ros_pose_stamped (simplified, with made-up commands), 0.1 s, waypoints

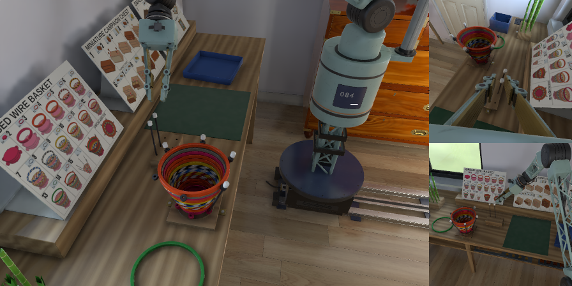R 623 -721 248, 69 12 -72, 17 -99 0, 27. Base. Camera 1506 -341 859, -74 -15 -66, -20 98 0
pose: {position: {x: 0.6229, y: -0.7212, z: 0.2484}, orientation: {x: -0.923, y: -0.080, z: -0.375, w: 0.032}}
gripper: {position: 0.0267}
base: {forward: 0.0000, left: 0.0000, turn_left: 0.000}

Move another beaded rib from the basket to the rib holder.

pose: {position: {x: 0.6789, y: -0.6570, z: 0.2605}, orientation: {x: -0.955, y: -0.022, z: -0.295, w: 0.007}}
base: {forward: -0.0002, left: 0.0002, turn_left: 0.000}
